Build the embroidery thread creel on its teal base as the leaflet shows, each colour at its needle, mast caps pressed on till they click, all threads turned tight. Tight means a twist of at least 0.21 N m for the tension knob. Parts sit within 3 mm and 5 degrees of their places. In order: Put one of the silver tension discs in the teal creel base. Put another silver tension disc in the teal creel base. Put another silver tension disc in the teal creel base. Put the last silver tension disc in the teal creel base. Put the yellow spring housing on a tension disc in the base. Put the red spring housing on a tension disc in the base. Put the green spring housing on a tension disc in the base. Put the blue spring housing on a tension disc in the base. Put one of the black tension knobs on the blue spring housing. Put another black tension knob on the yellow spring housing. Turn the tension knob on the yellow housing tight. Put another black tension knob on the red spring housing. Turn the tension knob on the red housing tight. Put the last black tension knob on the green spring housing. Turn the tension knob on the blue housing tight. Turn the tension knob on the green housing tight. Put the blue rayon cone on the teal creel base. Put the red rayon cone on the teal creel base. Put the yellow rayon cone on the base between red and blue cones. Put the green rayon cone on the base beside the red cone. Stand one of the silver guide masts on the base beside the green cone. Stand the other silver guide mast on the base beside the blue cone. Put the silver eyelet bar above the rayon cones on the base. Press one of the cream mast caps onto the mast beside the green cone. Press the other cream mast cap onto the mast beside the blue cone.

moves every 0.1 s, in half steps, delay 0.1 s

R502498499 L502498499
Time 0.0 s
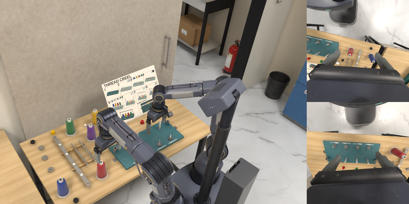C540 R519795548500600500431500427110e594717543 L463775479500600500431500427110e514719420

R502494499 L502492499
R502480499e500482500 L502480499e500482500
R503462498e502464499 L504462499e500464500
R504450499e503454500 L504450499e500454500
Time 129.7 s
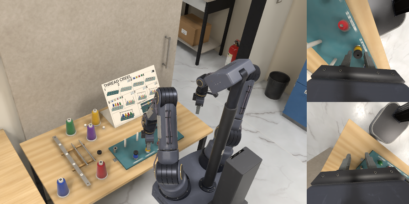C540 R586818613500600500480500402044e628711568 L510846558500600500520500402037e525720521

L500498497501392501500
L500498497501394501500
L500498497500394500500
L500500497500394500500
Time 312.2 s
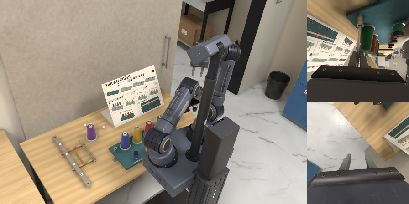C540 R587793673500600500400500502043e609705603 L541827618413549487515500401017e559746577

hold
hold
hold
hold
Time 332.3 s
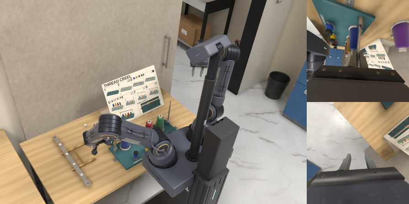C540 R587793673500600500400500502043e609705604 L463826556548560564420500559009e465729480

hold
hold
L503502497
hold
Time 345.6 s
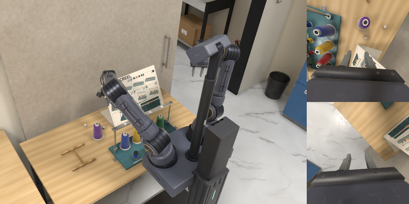C540 R587793673500600500400500502043e610705603 L448813602501600500423501564041e465722531

L446578514500490503500
L472592509
L490602501501496501500
L499600499e472548526
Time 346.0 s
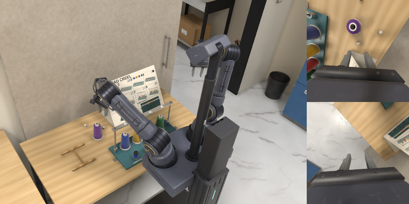C540 R587793673500600500400500502043e610705603 L438831605500600500420501560041e458732539

L504584499e476544521
L504562499
L501532499
hold
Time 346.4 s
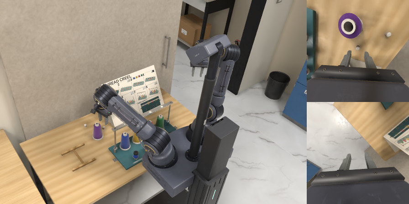C540 R587793673500600500400500502043e610705603 L438847605500600500420500559041e453741544

hold
L501498499
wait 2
L501514499
L501530499
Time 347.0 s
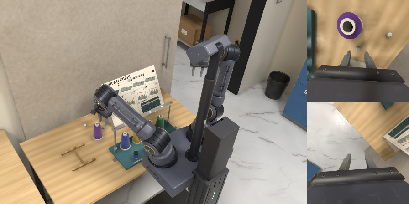C540 R587793673500600500400500502043e610705603 L438848605500600500420500559041e453741544

L500540497
L500540500
L501538499
L501532499500500500500
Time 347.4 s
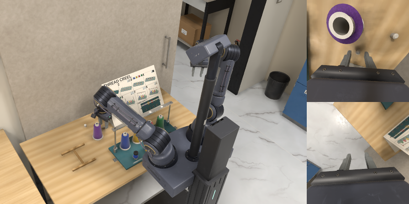C540 R587793673500600500400500502043e610705603 L438856605500600500420500559041e452746547

L500518497
hold
hold
hold
hold
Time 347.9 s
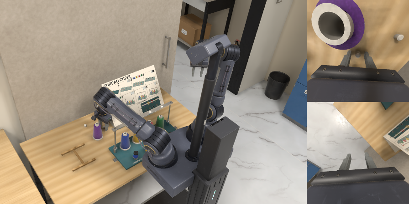C540 R587793673500600500400500502043e610705603 L438860605500600500420500559041e451748548

L501498499500500500460
hold
hold
hold
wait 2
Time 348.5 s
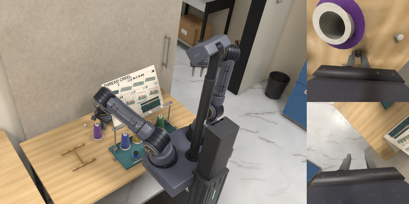C540 R587793673500600500400500502043e610705603 L438860605500600500420500559016e451748548

L501496499
L501474499
L501446499
L501416499
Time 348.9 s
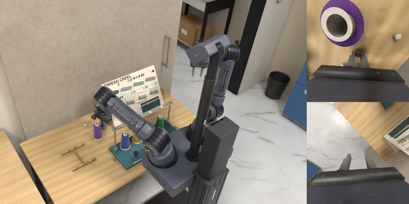C540 R587793673500600500400500502043e610705603 L438856605500600500420500559015e451747548

L507400499
L521394501
L537400503
L554410505
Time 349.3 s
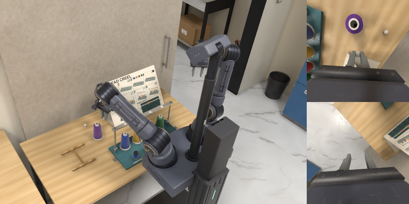C540 R587793673500600500400500502043e610705603 L441835605500600500420500559015e456736542

L571420508
L582428511
L591438511
L596446511
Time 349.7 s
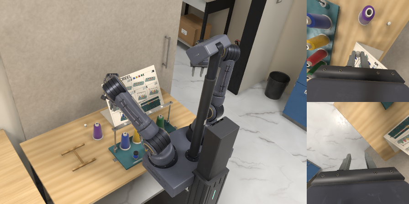C540 R587793673500600500400500502043e610705603 L456819608500600500420500559015e464725538

L599450511
L600454512
L600460512e527484510
L605464514
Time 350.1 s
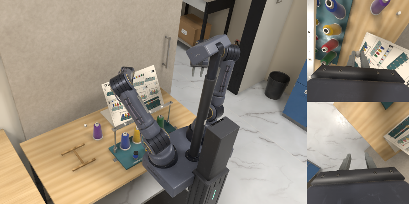C540 R587793673500600500400500502043e609705603 L477808610500600500420500559015e473718539

L603468512
L605468511
L606470512
L606474512
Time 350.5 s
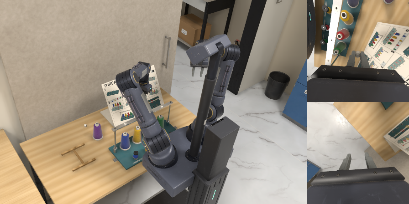C540 R587793673500600500400500502043e609705603 L500802613500600500420500559015e479715542

L605476514
L606478512
L606482512
L605488511
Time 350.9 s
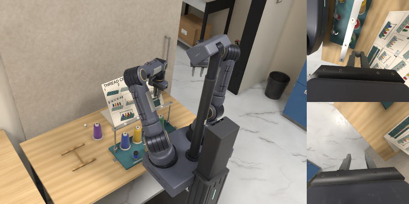C540 R587793673500600500400500502043e609705603 L523797617500600500420500559015e488714549

L596496511
L565508505
L535518501
L516520499
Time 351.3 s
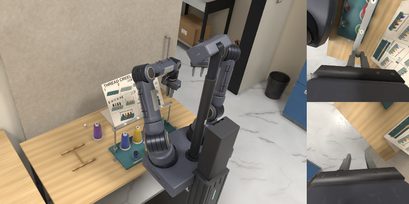C540 R587793673500600500400500502043e609705603 L540797619500600500420500559015e497715557

L510514499
L506508497
L503506497
hold
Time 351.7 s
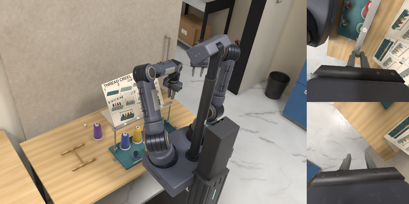C540 R587793673500600500400500502043e609705603 L542800619500600500420500560015e499716559

hold
hold
L500510494
L501520490
L500526492
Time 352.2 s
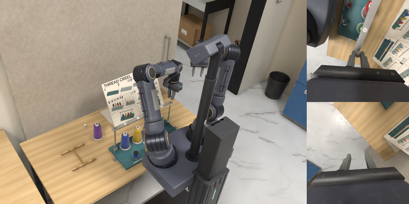C540 R587793673500600500400500502043e609705603 L542801619500600500420500560015e499716559

L499526496
L499518496
hold
hold
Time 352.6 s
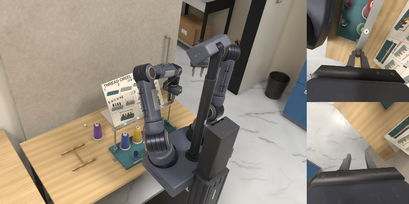C540 R587793673500600500400500502043e609705603 L542807618500600500420500559015e499717561

hold
hold
L500506497
L500514497
L500518497
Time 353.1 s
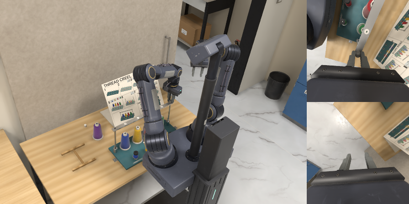C540 R587793673500600500400500502043e609705603 L542808618500600500420500560015e499717561

L499522496
hold
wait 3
L497512494
L497504494
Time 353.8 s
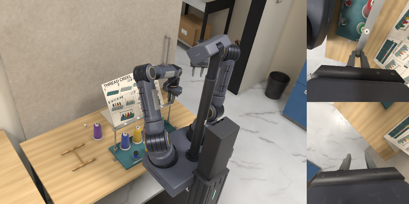C540 R587793673500600500400500502043e609705604 L543808619500600501420500560015e499718561

L499496496
L499488496
hold
L501492496
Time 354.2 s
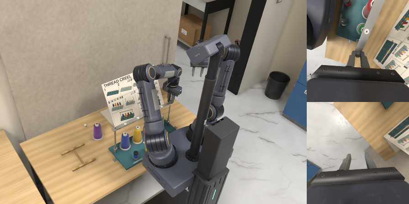C540 R587793673500600500400500502043e609705603 L542807618500600500420500559015e499718561

hold
hold
hold
L499502496
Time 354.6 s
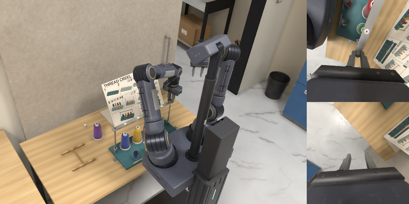C540 R587793673500600500400500502043e609705603 L542807618500600500420500560015e499717561

L499508496500500500517
hold
hold
hold
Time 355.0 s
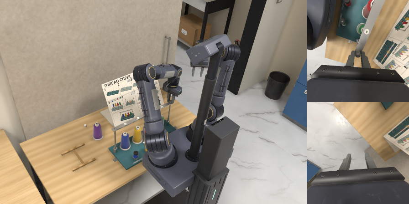C540 R587793673500600500400500502043e609705603 L542808618500600500420500560026e499717561

hold
L500500497
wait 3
L497472497e491498492
L490444496500500500508
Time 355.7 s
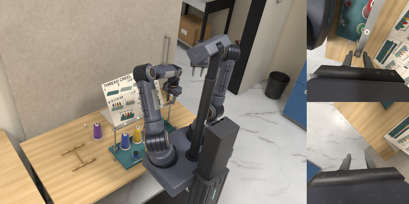C540 R587793673500600500400500502043e609705603 L542807618500600500420500560032e498717560

L466426495
L441426492
L412442492
L397466491
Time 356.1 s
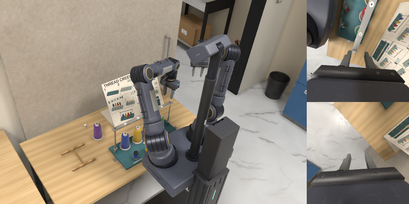C540 R587793673500600500400500502043e609705603 L535794618500600500420500560040e495714554

L391484488
L388490488
L388498488
L385504488
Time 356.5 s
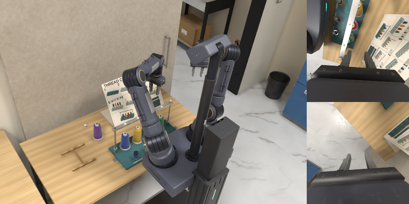C540 R587793673500600500400500502043e609705603 L513789616501600500420501560040e486713544

L387510489
L390512489
L390514489
L388518488
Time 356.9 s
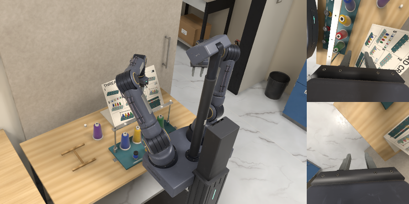C540 R587793673500600500400500502043e609705603 L488791614501600500420501560040e479715538

L392524489
L390526489
L392530489
L395534489
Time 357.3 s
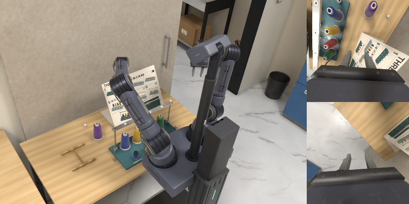C540 R587793673500600500400500502043e610705603 L464796612501600500420501560040e472718537

L395540489
L398542489e456540507
L402548491
L402554491
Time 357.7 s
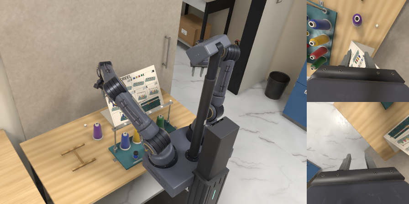C540 R587793673500600500400500502043e610705603 L442804610501600500420501560040e464725538

L409560492
L412568492
L421578492
L433586493
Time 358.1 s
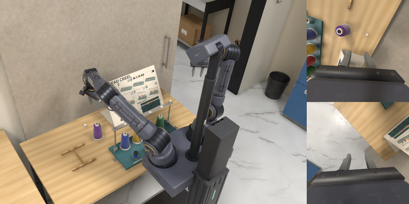C540 R587793673500600500400500502043e610705603 L419820609501600500420501560040e453740543

L449594495
L462598496
L476584496
L487566499
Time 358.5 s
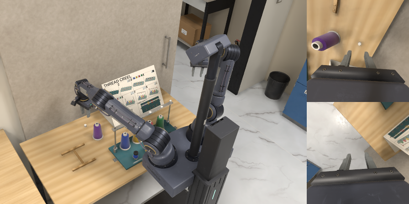C540 R587793673500600500400500502043e610705603 L409838608501600500420501560040e449751546

L496536499
hold
hold
hold
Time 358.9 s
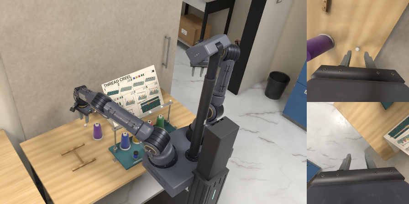C540 R587793673500600500400500502043e610705603 L407847608500600500420500560040e447757548

hold
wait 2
L503498500
hold
hold
